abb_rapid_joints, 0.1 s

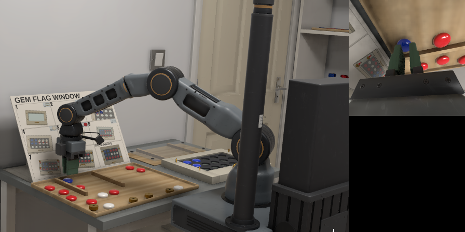R joints -29 55 64 0 62 120, 571 289 47, -1 0 -100, -100 1 1, 13. Torso joints 471. Base. Camera -876 1197 561, 72 -67 -18, -67 -74 7
MoveAbsJ [-29.4,55.0,63.8,0.2,61.9,119.9], vmax, fine, tool0;
g_MoveTo 13.4;
Set_torso [470.9];
Set_base [0.0,0.0,0.0];

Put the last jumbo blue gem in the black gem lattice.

MoveAbsJ [-29.4,55.4,63.6,0.3,61.5,119.9], vmax, fine, tool0;
Set_base [-0.1,0.0,0.0];
